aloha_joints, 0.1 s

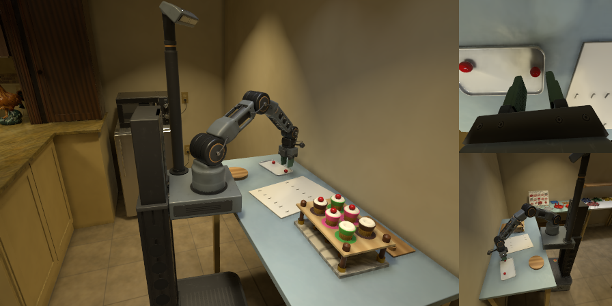R joints -31 54 76 -1 49 4, 539 281 920, 1 0 -100, 45 -89 1, 35. Torso joints 580. Base. Camera -61 -987 1522, 19 91 -37, 98 -20 1
[-0.533, 0.943, 1.335, -0.009, 0.853, 0.069, 0.37, 0.580, 0.000, 0.000, 0.000]

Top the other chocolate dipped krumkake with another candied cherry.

[-0.532, 0.961, 1.336, -0.009, 0.834, 0.069, 0.37, 0.580, 0.000, 0.000, 0.000]
